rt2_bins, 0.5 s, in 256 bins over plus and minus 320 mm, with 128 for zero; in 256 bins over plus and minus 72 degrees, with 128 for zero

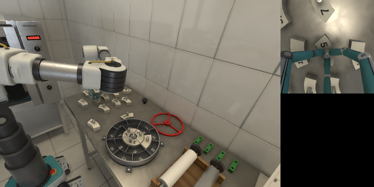R 441 -145 44, 0 0 -100, -70 72 0, 9, tips 0 -12 199, 9 6 199, -9 5 199. Base. Camera 6 -819 543, 70 50 -51, 61 -79 7

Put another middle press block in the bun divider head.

0 127 112 156 128 128 157 255 128 129 128 127 127 128 129 127 127 128 128 128
